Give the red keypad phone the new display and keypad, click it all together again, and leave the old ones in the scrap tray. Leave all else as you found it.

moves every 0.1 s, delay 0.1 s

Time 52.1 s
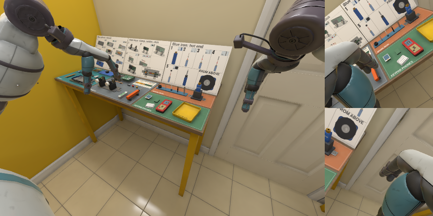C537 R579559343500600500557500582119t521486652i530630654m506630655e640531237 L442554364499600500443500418119t521513652i530370654m506370654e352577306

hold
Rt509505502i500504498m500501500
Rt546532501i502518492m500511498
Rt571569484i504529484m500528494
Rt562599459i506535476m500542485
Rt514606442i506531473m501544475
Rt479577454i504520481m501529479
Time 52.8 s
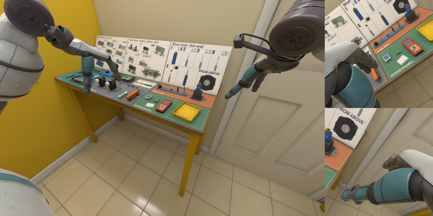C537 R579559343500600500557500582074t602569627i535661636m506667644e639531237 L442554364499600500443500418119t521513652i530370654m506370654e352577306

Rt476536479i501507493m501511490
Rt486510497i501503497m500499501
Rt493496508i502492507m500466522
Rt489486517i503481515m500398517
Rt480478520i503470520m501372467
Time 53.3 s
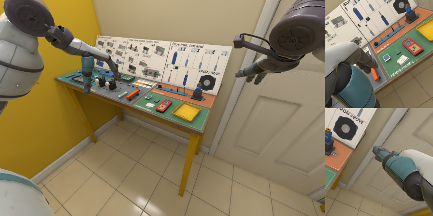C537 R579559343500600500557500582012t572619603i539662636m506642653e640531237 L442554364499600500443500418119t521513652i530370654m506370654e352577306

Rt472478514i502479512m501407432
Rt479486508i501488506
Rt489493501i500493503
Rt497497500m500500492
Rt500497500m500501494
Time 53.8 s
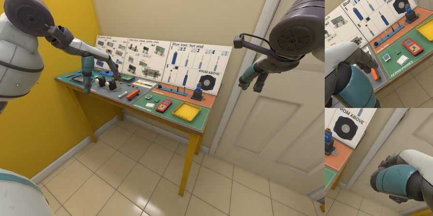C537 R579559343500600500557500582000t545598617i540638649m507549586e640531237 L442554364499600500443500418119t521513652i530370654m506370654e352577306

R494503503500496500500m500501495 L505503502
R484509508501490499500t500499500 L513507505
R476514512502483499500 L523512508
R472517514503477499500 L530515511500499500500
R471516515504473500500e499515503 L538519514
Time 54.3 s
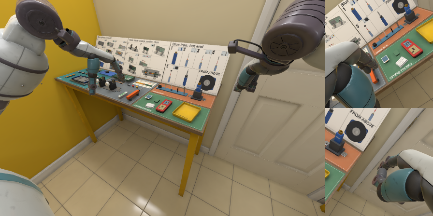C537 R571563347502600502538497593000t544596617i540636650m507550580e639536240 L451559366499600500443499418119t521514652i530370654m506370654e352571308

R472516514504470500500e500517501 L544522516501498499500
R474514513504470500500e501518499 L547523517
R476514512504471501500e500519500 L547523517501498498500
R478513511504472502500e499519501 L544523516501498498500
R480513511504474502500e499519501 L541522515502498498500
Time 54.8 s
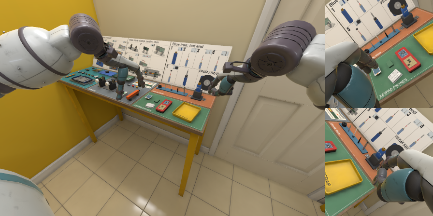C537 R557571354500600508487492599000t544596617i540636650m507550580e638543241 L473570375499600500446499416119t521514652i530370654m506370654e353539316

R481511511504475502500e498518502 L540520515502498498500
R478513511504473503500e495519507 L542521516501498498500e536429522
R476514513504470503500 L545522517501498498500e544441526
R474516516504469503500 L543522516
R473516517503470503500 L539520515501499498500
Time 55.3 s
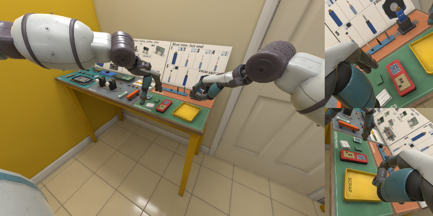C537 R545578360492599512442486580000t544596617i540636650m507550580e634553247 L495581383499600501449500414119t521514652i530370654m506370654e372504327

R472518516502474503500 L531519511
R473516516502479503500 L524519508
R474516516502486502500 L513517505
R474517516501493501500 L506515502501499499500
R476516515500497501500e483507517 L501509501
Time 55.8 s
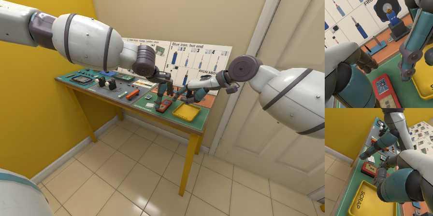C537 R532586368485598511420481557000t544596617i540636650m507550580e622563259 L505590386500600501449501414119t521514652i530370654m506370654e386498335

R479515514 L500504500
R484512511
R487509508
R493504505
hold
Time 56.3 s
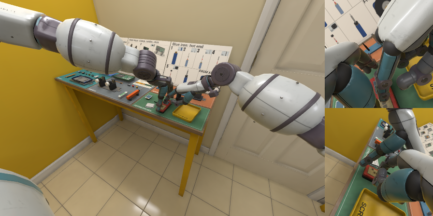C537 R523592374484598510419481556000t544596617i540636650m507550580e617565265 L506591387501600502450502413119t521514652i530370654m506370654e386499335

R500500500
hold
R500500500
R498501501 L499502499
R496503501 L498505498
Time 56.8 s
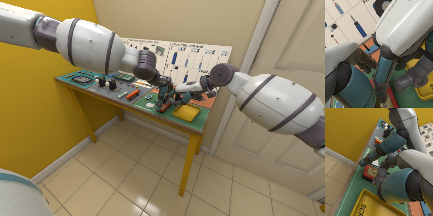C537 R523592374484598511419481556000t544596617i540636650m507550580e616566265 L506592386501600502450502413119t521514652i530370654m506370654e386499335

R494507501 L498508498
R494509501 L499510499
R497510501 L500509500
R499510501 L500508500
R500508500
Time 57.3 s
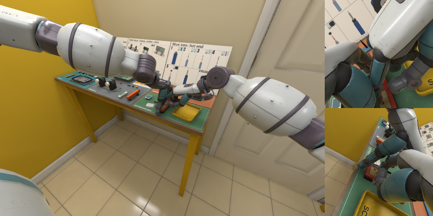C537 R521597375484598511419481556000t544596617i540636650m507550580e615568265 L505596386501600502450502413119t521514652i530370654m506370654e386500336

R500506500
hold
R500501500
hold
hold
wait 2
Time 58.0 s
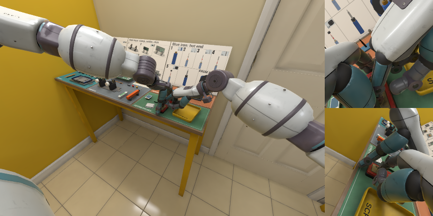C537 R521598375484598511420481556000t544596617i540637650m507550580e615569265 L505596386501600502450502413119t521514652i530370654m506370654e386500336

Lt500497501i500503501m500503500
Lt500494501i500506501m500507500
Lt500491501i500509501m500510500
Ri499499500 Li500505500m500505500
Lt500499500i500499500m500501500
Lt500489502i500505501m500503500
Lt500477504i500514503m500507501
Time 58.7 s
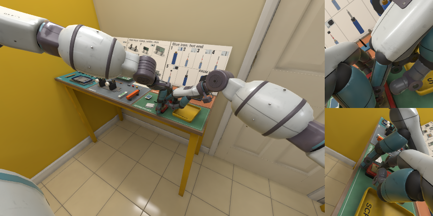C537 R521598375484598511419481556000t544596617i540636649m507550580e615569265 L505596386501600502450502413109t522506653i530376655m506377654e386500336

Ri500499500 Lt500467503i499521503m500511501
Lt500469502
R500501500 Lm500512500
R500502500 Li500520503
R500504500i500498500
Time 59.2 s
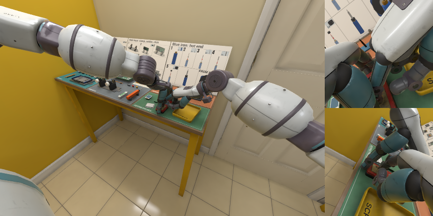C537 R521598375484598511420481556000t544596617i540636649m507550580e615569265 L505596386501600502450502413106t521504654i530378655m506377655e386500336

R500505500 L500499501
R500507500i500497501 L500497501
R500508500500500499500i500499501 L500495500
R500509500i500499501e501499500 L500493500
L500495500
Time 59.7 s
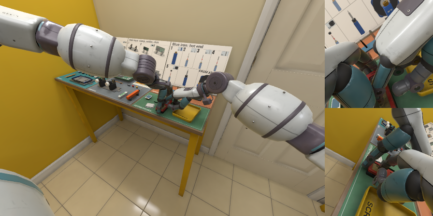C537 R521599375483598512420479556000t544596617i540639648m507550580e615570265 L505594386501600502450502413106t521504654i530378655m506378655e386500336

Ri500496502 L500497501
R499507501
L500499501
Ri500494503
hold
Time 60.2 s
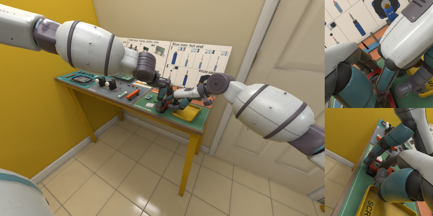C537 R521599375482598513420478556000t544596617i541639648m507550580e616571264 L505593386501600502450502413106t521504654i530378655m506378655e385499336

Ri499493504
Ri499492504
hold
Ri499491503 L500502502
hold
hold
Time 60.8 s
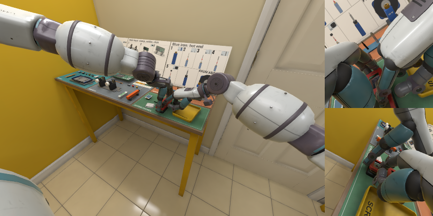C537 R521599375481597513420477556000t544596617i540638649m507550580e616571264 L505593386501600502450502413106t521504654i530378655m506378655e386499336

hold
Ri500493502
hold
Ri500492503
R499500500i499491503
R500492500i499490503
R504482497 Lt502470502i499520502
R511475493 L500499500
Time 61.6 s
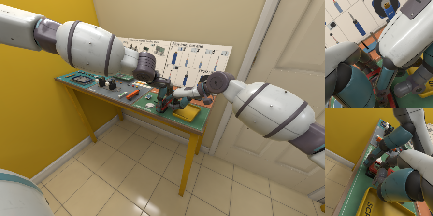C537 R521597374483598512420479556000t544596617i540631651m507550580e616568264 L505593386501600502450502413106t521504654i530378655m506378655e386499335

R523473484i500497501e517483487 L499491501500499500500
R533476478i501505499e524487477 L499483503500498500500
R543479479i501507498e525489475 L496482512500492500500
R548482485499498499500i500507498e521491478 L493487522500486500500
R552485494498497497500 L491494528500482500500
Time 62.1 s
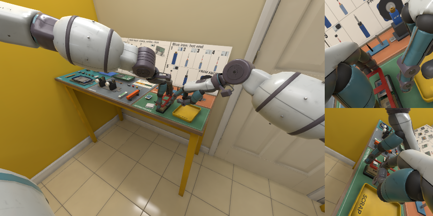C537 R539584366485598511419481555000t544596617i540635650m507550580e627562255 L504587391501600502460502409106t522505654i530378655m506378655e386497335

R553486500497497497500 L491498528500481500500
R550488502497497497500 L491500525500480501500
R548488501497497497500 L492499523500480501500
R542490501498497497500e505487496 L493499522501480501500t500470502
R536491501498498498500 L493500522501480501500
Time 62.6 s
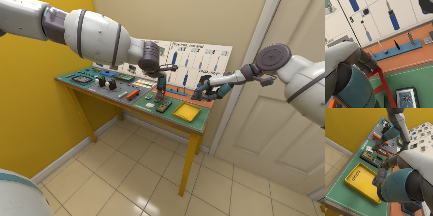C537 R564578365489599507415487552000t544596617i540636650m507550580e631557250 L499586404500600501493501400106t522505654i530378655m506378655e394493338

R530492501499498498500 L492501522501481501500
R524494501 L492500522501481500500
R514496501 L492500522500480500500
R506499500 L492500524500480501500
L491503526500481501500
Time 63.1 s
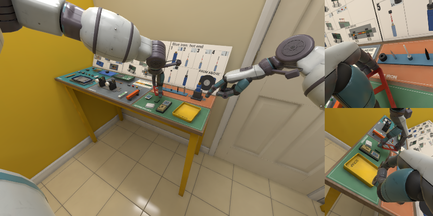C537 R574575365491599506414489550000t544596617i540636650m507550580e632555249 L496586414500600501525501403106t522505654i530378655m506378655e405490341

L491507526501481501500
L493515520501485501500
L496521512501489501500
L498522505t499470502
L500518501
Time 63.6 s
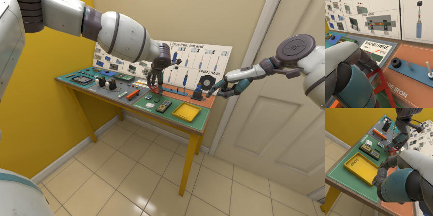C537 R574575365491599506414489550000t544596617i540636650m507550580e632555249 L492593424499600501550502413106t522505654i530378655m506378655e415492346

L500510500500500500500
hold
hold
hold
Lt500483502i500511502m500506500
Lt500498500i500501500m500501500
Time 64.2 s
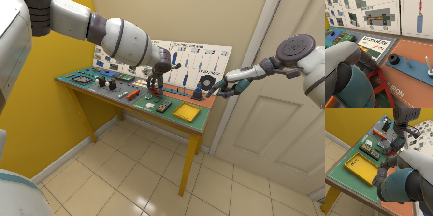C537 R574575365491599506414489550000t544596617i540636650m507550580e632555249 L492597424499600501550501413107t521505654i530378655m506378654e416493346

Lt500501500i500499500m500499500
hold
Lt500500501i500500501m500499500
Lt500501500i500500501m500499500
Lt500504499i500497499m500496500
